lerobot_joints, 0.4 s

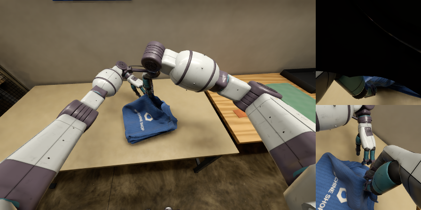R joints 88 31 -67 113 53 -98 64, 648 3 255, -20 -3 -98, 97 12 -21, 0, tips 21 44 154, 30 63 155, 4 64 155. L joints 80 15 -46 44 101 -103 -98, 785 57 114, -17 -28 -94, 50 80 -33, 50, tips 21 -23 153, 29 -93 155, 6 -94 154. Torso joints 505. Base. Head -5 48. Camera 177 -7 673, 67 -6 -74, -9 -100 0
{"right_j1.pos": 87.9, "right_j2.pos": 31.0, "right_j3.pos": -66.6, "right_j4.pos": 113.4, "right_j5.pos": 53.4, "right_j6.pos": -97.8, "right_j7.pos": 64.3, "right_grip.pos": 0, "right_thumb_x.pos": 21.2, "right_thumb_y.pos": 44.0, "right_thumb_z.pos": 154.5, "right_index_x.pos": 30.1, "right_index_y.pos": 63.5, "right_index_z.pos": 155.2, "right_middle_x.pos": 3.7, "right_middle_y.pos": 63.6, "right_middle_z.pos": 155.0, "left_j1.pos": 80.0, "left_j2.pos": 14.5, "left_j3.pos": -45.6, "left_j4.pos": 43.7, "left_j5.pos": 100.7, "left_j6.pos": -102.6, "left_j7.pos": -97.8, "left_grip.pos": 42, "left_thumb_x.pos": 21.4, "left_thumb_y.pos": -22.7, "left_thumb_z.pos": 153.3, "left_index_x.pos": 29.5, "left_index_y.pos": -92.8, "left_index_z.pos": 154.7, "left_middle_x.pos": 5.9, "left_middle_y.pos": -93.5, "left_middle_z.pos": 154.3, "t1.pos": 505.1, "forward.pos": 0.0, "left.pos": 0.0, "turn_left.pos": 0.0, "pan.pos": -5.0, "tilt.pos": 48.0}

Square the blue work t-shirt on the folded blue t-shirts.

{"right_j1.pos": 87.8, "right_j2.pos": 31.0, "right_j3.pos": -66.6, "right_j4.pos": 113.4, "right_j5.pos": 53.4, "right_j6.pos": -97.7, "right_j7.pos": 64.3, "right_grip.pos": 0, "right_thumb_x.pos": 25.6, "right_thumb_y.pos": 82.2, "right_thumb_z.pos": 137.9, "right_index_x.pos": 27.7, "right_index_y.pos": 38.2, "right_index_z.pos": 143.7, "right_middle_x.pos": 6.3, "right_middle_y.pos": 51.7, "right_middle_z.pos": 148.5, "left_j1.pos": 79.5, "left_j2.pos": 13.5, "left_j3.pos": -45.8, "left_j4.pos": 43.3, "left_j5.pos": 100.7, "left_j6.pos": -103.4, "left_j7.pos": -98.7, "left_grip.pos": 44, "left_thumb_x.pos": 20.5, "left_thumb_y.pos": -21.8, "left_thumb_z.pos": 153.3, "left_index_x.pos": 29.5, "left_index_y.pos": -94.1, "left_index_z.pos": 154.7, "left_middle_x.pos": 5.9, "left_middle_y.pos": -93.8, "left_middle_z.pos": 154.4, "t1.pos": 505.1, "forward.pos": 0.1, "left.pos": 0.0, "turn_left.pos": 0.0, "pan.pos": -4.9, "tilt.pos": 48.0}
